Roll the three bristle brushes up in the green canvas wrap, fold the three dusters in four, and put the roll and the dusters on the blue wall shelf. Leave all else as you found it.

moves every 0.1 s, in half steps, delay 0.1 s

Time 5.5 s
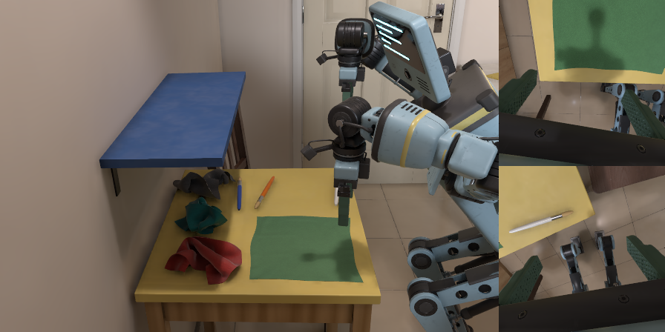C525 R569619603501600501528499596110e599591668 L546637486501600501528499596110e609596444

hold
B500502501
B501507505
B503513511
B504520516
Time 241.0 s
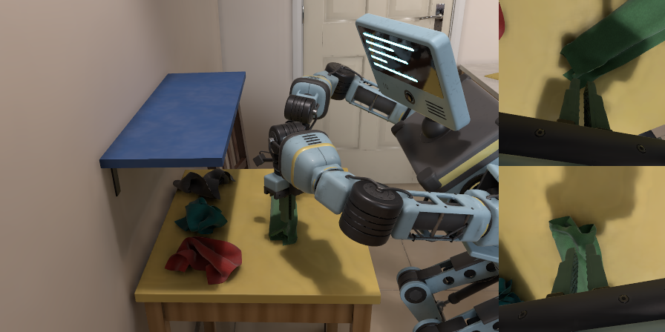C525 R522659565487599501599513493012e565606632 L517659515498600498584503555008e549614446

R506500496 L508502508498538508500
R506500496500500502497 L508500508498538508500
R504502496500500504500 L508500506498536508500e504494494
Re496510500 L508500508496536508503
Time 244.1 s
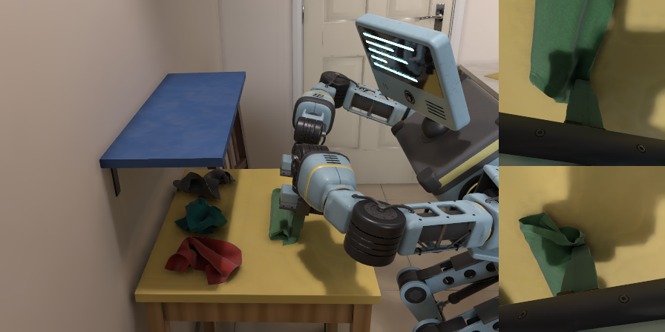C525 R524673560482598501598518492000e562612631 L521672516482598501598518493000e549621440

hold
R502502500 L502502498
R504504500502500498500 L502504498
R508504500500500496500 L508506500500500496500
R512504500500500494500 L514504499500500494500
R520504499500500492500 L522504499500500492500
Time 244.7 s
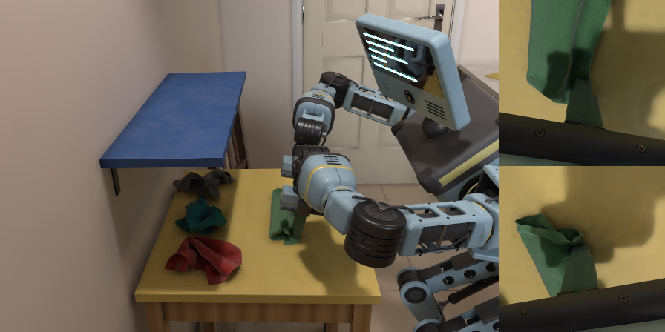C525 R526673560485599501599515492000e562613631 L523673516485599501599515493000e549621440

R528504497500500492500 L528504497500500490500
R532504497500500492500 L532504497500500490500
R532504499500500490500 L532504499500500492500
R530506499500500490500 L530506499500500492500
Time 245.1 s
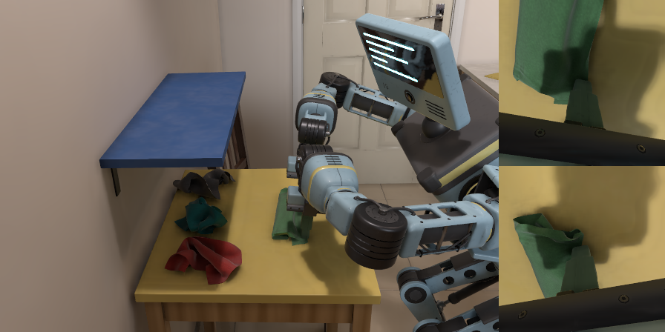C525 R532673559491600501599509492000e562613631 L529673515491600501599510493000e549622439

R528506497500500492500 L528504499498500490500
R530506497500500492500 L530504499498500490500
R530506499500500492500 L530504499500500492500
R526504499500500492500 L528504497500500494500
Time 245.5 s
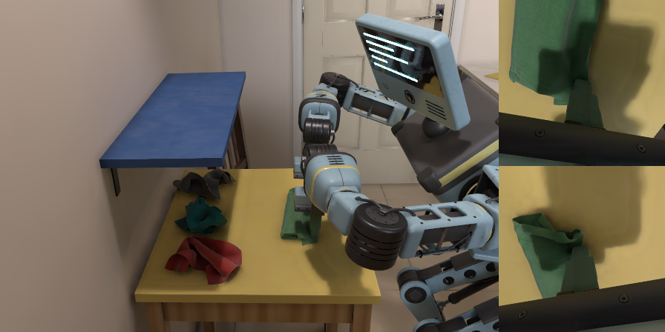C525 R538673559496600501600504492000e562613632 L535673515496600500600504493000e550622439

R524504499500500492500 L524504497500500494500
R518504499 L518504499500500494500
R512504500500498496500 L512502500
R508504498 L508502500
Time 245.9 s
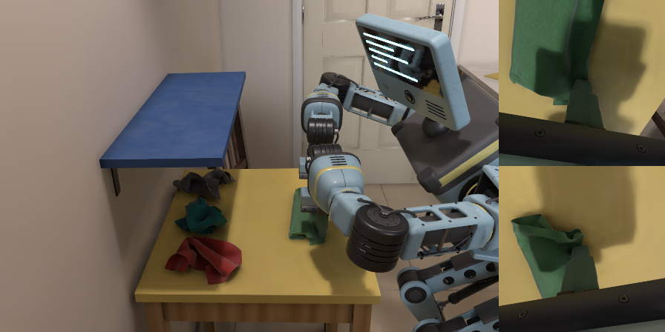C525 R542673558499600501600501493000e562613632 L539673515499600500600501493000e550622438

hold
hold
R500504500
R500504500498500500510 L500502500500500498510
R500498500498500498507 L500498500500500498507
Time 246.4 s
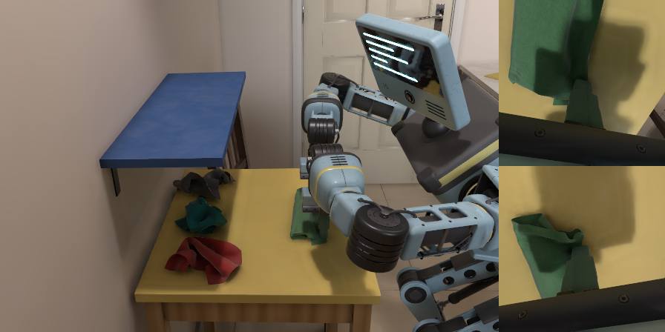C525 R542673558500600500600500493000e562613632 L539673515500600500600500493003e550622438

R502492500500500498513 L500490500500502500510
R502480500500502500500 L500480500500502500500
R504470500498502500513 L502470500500500500517
R504464500 L504466502
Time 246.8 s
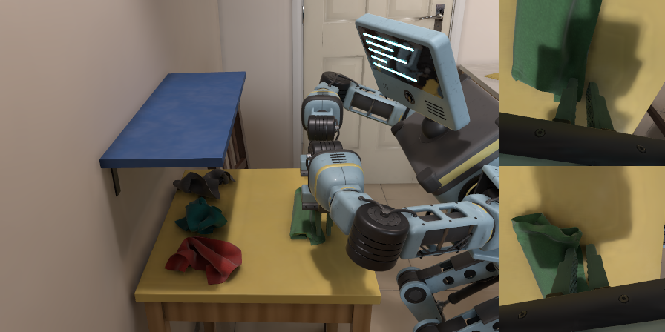C525 R543670558500600500600500492025e563612633 L539669514500600500600500492025e550621438

R504464500500500500505 L504466502500500500505
R504472500 L504472500
R502480500 L504478500
R500488500 L502488500
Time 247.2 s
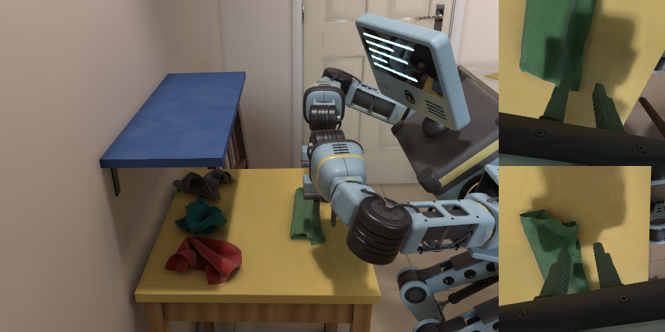C525 R544663558500600500600500492030e564609633 L540663515500600500600500492030e550618439

R500496500
hold
hold
R498508498 L498506498
R496514496500500500497 L496514498
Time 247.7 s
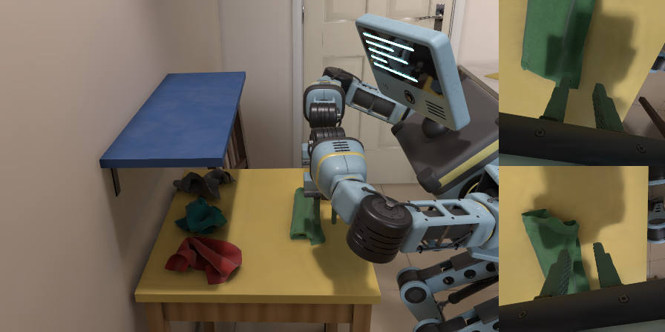C525 R544663558500600499600500492030e564609633 L540663515500600500600500492030e551618439

R494522494 L494524496
R492528494 L494528496e500510496
R494532496 L494530496e500510496
R496530498e496508498 L496530498e500510494
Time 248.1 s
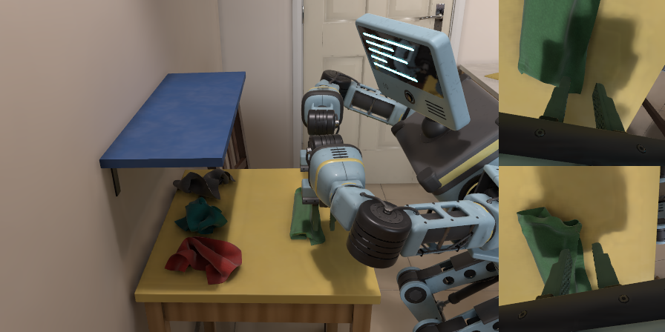C525 R542669557500600500600500492027e562612632 L539669514500600500600500492030e550620438

R498524498 L498526500e498512500
R498514500 L498516500
R500510500 L500508500
R500504500
